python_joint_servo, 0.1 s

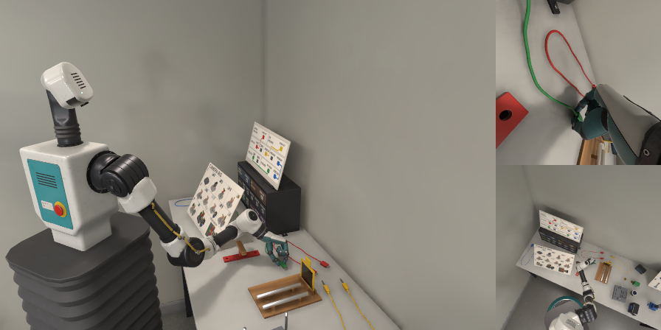R joints 16 17 68 -30 -72 35, 440 -500 13, -35 -39 -86, 74 -67 0, 1, tips 16 37 122, 16 62 123, 6 44 70, -10 41 61, -21 40 56. Torso joints 457. Base. Camera -597 -865 824, 85 41 -33, 43 -90 -2
arm.servo_j([0.276, 0.294, 1.182, -0.530, -1.251, 0.617])
arm.gripper.move(0.001)
arm.move_thumb(0.016, 0.037, 0.122)
arm.move_index(0.016, 0.062, 0.123)
arm.move_middle(0.006, 0.044, 0.070)
arm.move_ring(-0.010, 0.041, 0.061)
arm.move_little(-0.021, 0.040, 0.056)
torso.move(0.457)
base.move(0.000, 0.000, 0.000)

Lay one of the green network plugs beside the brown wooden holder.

arm.gripper.move(0.007)
arm.move_thumb(0.016, 0.032, 0.124)
arm.move_index(0.015, 0.066, 0.125)
arm.move_middle(0.006, 0.044, 0.068)
arm.move_ring(-0.010, 0.041, 0.058)
arm.move_little(-0.021, 0.040, 0.054)
base.move(0.000, 0.000, 0.001)
